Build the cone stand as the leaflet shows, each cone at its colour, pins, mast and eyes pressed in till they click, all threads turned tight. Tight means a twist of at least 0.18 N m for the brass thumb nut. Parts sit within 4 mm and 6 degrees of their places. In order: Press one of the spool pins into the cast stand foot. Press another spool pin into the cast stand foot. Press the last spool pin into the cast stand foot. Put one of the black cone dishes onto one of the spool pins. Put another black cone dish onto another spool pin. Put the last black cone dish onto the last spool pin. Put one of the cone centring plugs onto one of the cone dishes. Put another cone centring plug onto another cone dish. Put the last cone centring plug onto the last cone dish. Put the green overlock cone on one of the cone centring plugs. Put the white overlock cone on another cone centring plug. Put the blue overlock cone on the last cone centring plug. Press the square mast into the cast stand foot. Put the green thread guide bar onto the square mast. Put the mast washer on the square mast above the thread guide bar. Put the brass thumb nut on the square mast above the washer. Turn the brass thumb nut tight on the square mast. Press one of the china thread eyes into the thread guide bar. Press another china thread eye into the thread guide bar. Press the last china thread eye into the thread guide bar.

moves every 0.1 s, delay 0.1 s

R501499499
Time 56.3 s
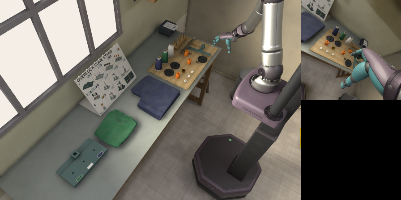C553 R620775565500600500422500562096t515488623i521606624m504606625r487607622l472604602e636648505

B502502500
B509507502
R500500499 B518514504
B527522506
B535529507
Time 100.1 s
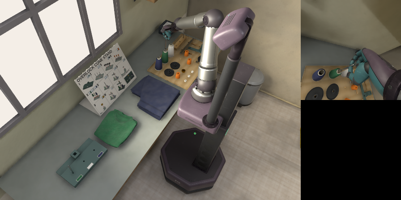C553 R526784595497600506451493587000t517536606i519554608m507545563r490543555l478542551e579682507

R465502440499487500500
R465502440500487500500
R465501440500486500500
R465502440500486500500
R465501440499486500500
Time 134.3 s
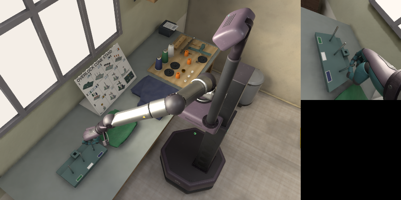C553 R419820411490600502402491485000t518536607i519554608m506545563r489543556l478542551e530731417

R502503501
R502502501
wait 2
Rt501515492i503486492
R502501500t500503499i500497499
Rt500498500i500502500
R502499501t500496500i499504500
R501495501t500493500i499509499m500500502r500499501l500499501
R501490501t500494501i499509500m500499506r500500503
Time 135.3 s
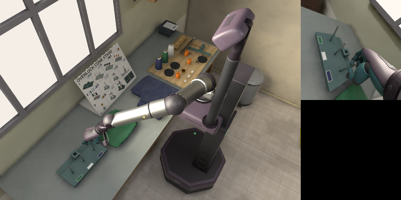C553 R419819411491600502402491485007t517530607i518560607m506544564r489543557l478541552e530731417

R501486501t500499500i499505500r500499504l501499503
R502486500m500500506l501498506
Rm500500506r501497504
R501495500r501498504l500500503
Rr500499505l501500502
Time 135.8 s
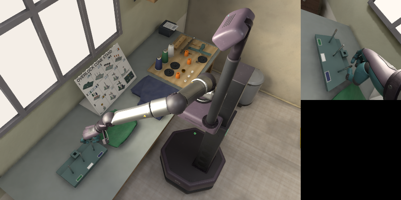C553 R419815411491600502402491485008t517530607i518564608m506543573r490540563l478539558e531730416

Rm500500501r500500502
Rm500500501r500500502
Rl500500501
Rt500497504i499504506
Rt500486514i497517516
Rt500473517i497532516
Rt500464511i499535507
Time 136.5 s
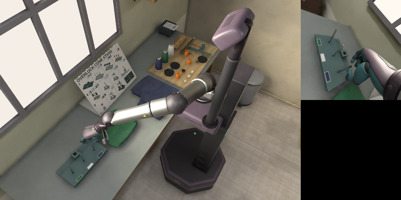C553 R419815411491600502402491485023t518522617i515576621m506543574r490540566l479539560e531730417

Rt499472503i501522500
Rt498484499i501510499
hold
hold
R502492501t499506501i500495501
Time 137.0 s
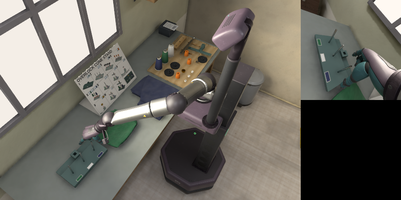C553 R419815411491600502402491485071t516488623i515605624m506543574r490540566l479539560e531730417

R503485503t499514501i500488501
R507480509500501500500t500515501i500488501
R513481517499502499500t500512500i500491499
R522484528499503499500t500512500i500491499e511470512
R529488539498504499500t500513500i500489500
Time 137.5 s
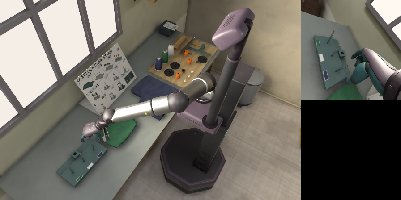C553 R421809414491600501401491487046t515505624i515589625m506543574r490540566l479539560e534723418

R536493548497505499500t500512500i500487500
R539497553497506499500t500510500i500488500
R541500555497506499500t500501500i500496500e505453546
R540501554497506499500t501515497i502485497m500500498r500501498l500500498
R535501548497505499500t500502500i500497500m500500501r499500500l501500500
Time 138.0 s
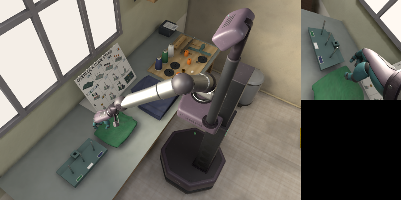C553 R436807435492600498400492495025t515519624i515574625m506543574r490540566l479539560e538702436

R530501540497504499500m500500501e499470554
R526501533498503499500t501512497i501488497m500500499r500500499l500500499
R527502534498503499500t500499500i499501500m499500500r500500501l500500501
R532502541497504499500i499504501r500500501
R537502549496505500500m500500501r500500501l500500501
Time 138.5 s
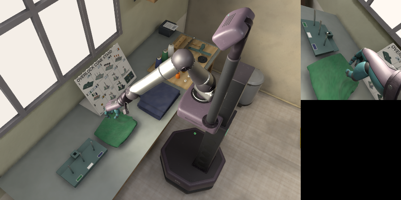C553 R448808451493600494400493501011t516528623i516565624m506543574r490540566l479539559e540694449

R540501555495506500500
R541501557495506500500
R541501556495507499500
R541501556495507499500e502493519
R542502556495508499500e499494519
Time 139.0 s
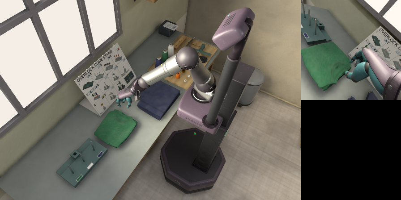C553 R465808474493599488401494511019t515523624i515570626m506543574r490540566l478539560e543690453

R542502556495509500500e497496519
R542502556495511500500e495496522
R542502556495512500500e493498523
R542502556495513500500e490499525
R542502556495514500500e488501526
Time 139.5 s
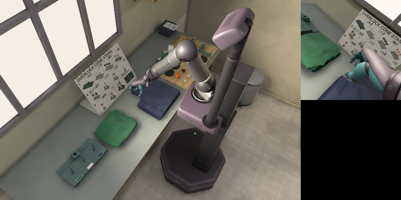C553 R482809498490598481404495526019t515523624i515570626m506543574r490540566l478539560e541689462

R542502556495515501500e486503527
R542502556495516501500e484505529
R542502555495517501500e483507532
R543501555495518501500e482508535
R543502555495517501500e482510539
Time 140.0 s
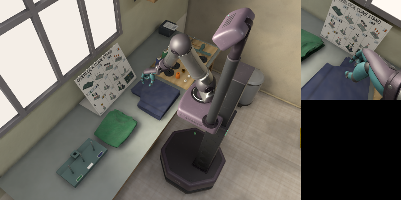C553 R501810524483596477414497550019t515523624i515570626m506543574r490540566l478539560e534691475

R543502556495517502500e482513543
R542503556496516502500e484515546
R542503555496516502500e486518549
R542505554497514502500e488520553
R542509554497513502500e490524558
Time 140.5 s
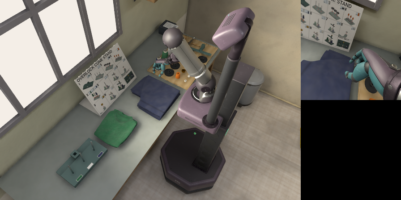C553 R519812548475594476428499570019t515523624i515570626m506543574r490540566l478539560e527697495

R542514553497512502500e493528561
R540520551497511502500e497533563
R537527547498509502500e500537562
R531533540498508502500e502539558
R522536529499506502500e501538548
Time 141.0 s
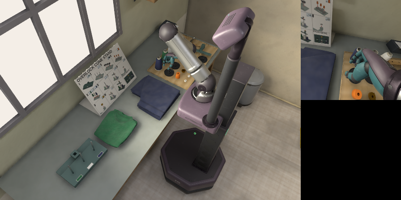C553 R533819568469592476439500579019t515523624i515570626m506543574r490540566l478539560e526711522

R514534517499505501500
R507527508500503501500
R504519502
hold
hold
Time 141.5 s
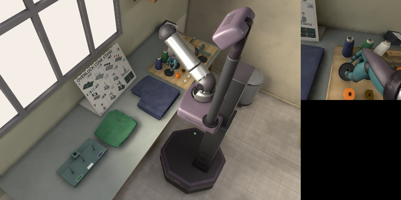C553 R538832574466591477443500582019t515523624i515570626m506543574r490540566l478539560e526722533

hold
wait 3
R499500499
hold
hold
hold
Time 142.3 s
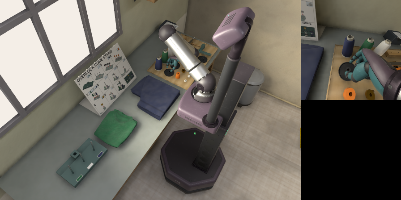C553 R538832574466591477443500582019t515523624i515570626m506543574r490540566l478539560e526722533

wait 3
R502503499
R503508499500501500500
R504513499
R503516499
R502514499
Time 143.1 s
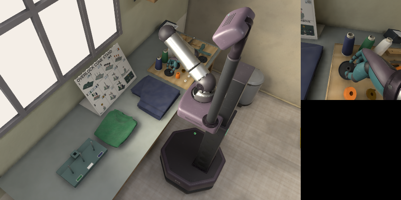C553 R539836574466591477444500583019t515523624i515570626m506543574r490540566l478539560e526725535

R501511500
hold
R501503499
hold
hold
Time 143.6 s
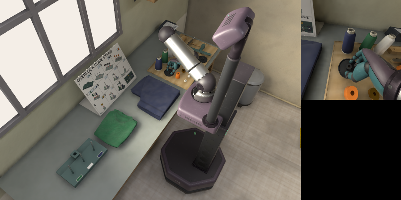C553 R539839574466591477444500583019t515523624i515570626m506543574r490540566l478539560e526727537

hold
Rt500505500i500495500
R500499499
Rt500505500i500494500
Rt500504500i500494500
Rt500503500i500494500
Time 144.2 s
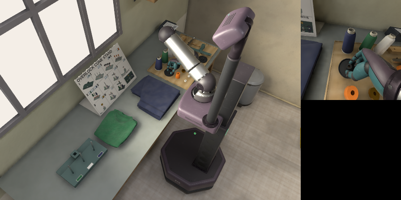C553 R539839574466591477444500583010t515528624i515564626m506543574r490540566l478539560e526727536

Rt500503500
Ri501495498
Rt501508498i502490497m500500498r500500498l501500498
Rt501514496i503484495m500500497r500500497
Rt501515495i502484494m500500497r500500497l501500497
R500498499t501515495i502483494m500500497r500500497
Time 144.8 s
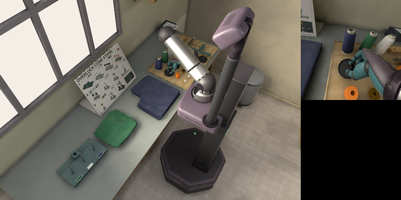C553 R539839574466591477444500583007t515530624i516562626m506543572r490540564l479539558e526727536

R500493499m500500497r500500497l501500497
R501484499m500500497r500500497e500490492
R501473499m500500497r500500497l500500498e501480486
R501463499m500500497r500501497l500500498e503472480
R501453500e506464474
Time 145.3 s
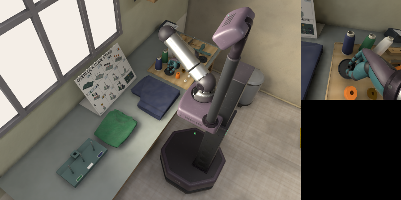C553 R539833574466591477444500583007t515530624i515561625m506544567r490540560l479539554e526721532

R501448500m500500497r500501498l500501498e508461469
R501450500499500501500e509463470
R500457500
R501468500m500501498r500501499l500501499
R501478500500500500500
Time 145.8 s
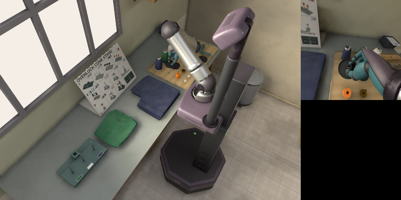C553 R539813574465591477444500583007t515530624i515561625m507544564r490541557l478540552e530706521

R501487499
Rt502516496r499501499l500501499
hold
hold
R501500500
